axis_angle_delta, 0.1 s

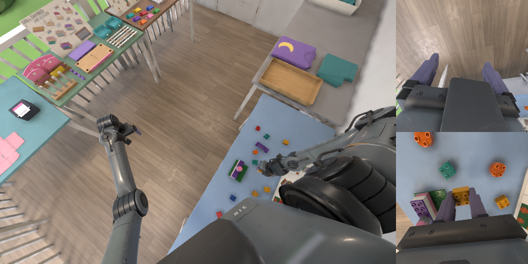R 29 -400 841, 0 -1 -100, -89 -45 0, 31. L 606 188 979, 0 0 -100, 0 -100 0, 94. Base. Camera 205 -28 1730, 27 -17 -95, -53 -85 0

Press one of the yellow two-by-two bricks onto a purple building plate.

right position: 3.5 2.6 2.8; rotation: 0.24 0.38 -0.89 1.1; gripper: 0.0
left position: 0.0 0.0 0.0
base: 0.0 0.0 0.0
